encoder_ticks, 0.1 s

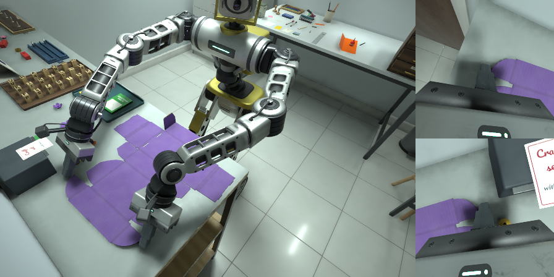R joints 91 3 -107 32 -96 56 -139, 718 -109 22, 53 -6 -85, -8 -100 2, 0. L joints 90 20 -100 45 -103 56 -142, 714 216 24, 53 7 -85, 10 -99 -2, 0. Torso joints 325. Base. Camera 820 420 618, -59 -36 -72, -59 80 9
3080,2079,826,2417,955,2687,464,0,3069,2272,911,2560,875,2690,427,0,325,0,0,2048

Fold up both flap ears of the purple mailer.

3070,2086,826,2427,951,2668,475,0,3056,2274,914,2556,878,2674,426,0,326,0,0,2048
